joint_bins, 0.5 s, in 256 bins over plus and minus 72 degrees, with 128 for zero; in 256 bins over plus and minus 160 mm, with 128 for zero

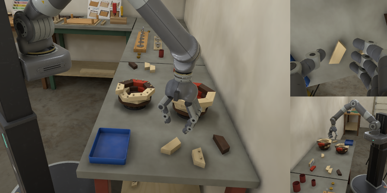R joints 71 47 10 89 -24 52 -3, 329 -555 103, 0 -1 -100, 38 -92 1, 56, tips 0 -41 176, 30 38 178, 0 38 178, -30 38 178. Torso joints 865. Base. Camera -254 -986 610, 60 63 -49, 74 -67 3

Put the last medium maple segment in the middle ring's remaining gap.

135 153 132 87 116 151 79 94 128 128 128 128 128 128 128 128 128 128 128 128 128 128 128 128
